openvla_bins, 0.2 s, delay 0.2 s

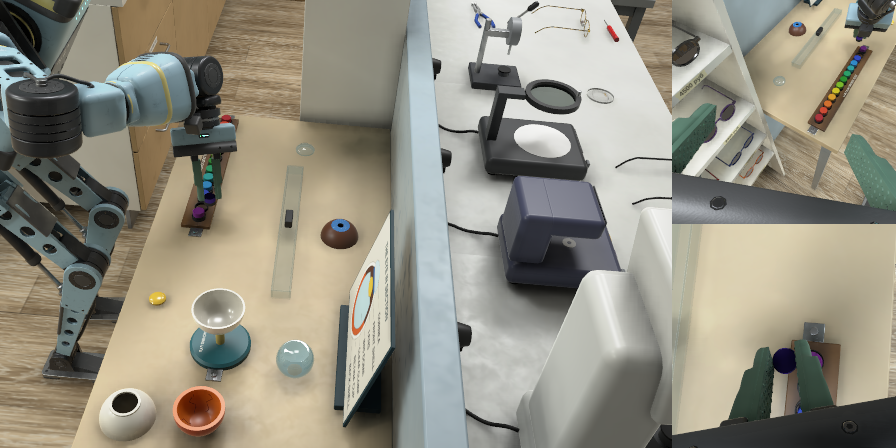R -230 -57 1303, 7 97 24, -97 12 -23, 20. L -254 -601 1499, 41 91 -8, -91 40 -14, 110. Base. Camera 1781, 7 -74 -67

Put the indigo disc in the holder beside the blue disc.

123 128 135 127 135 134 27 128 128 128 128 128 128 255 128 128 128
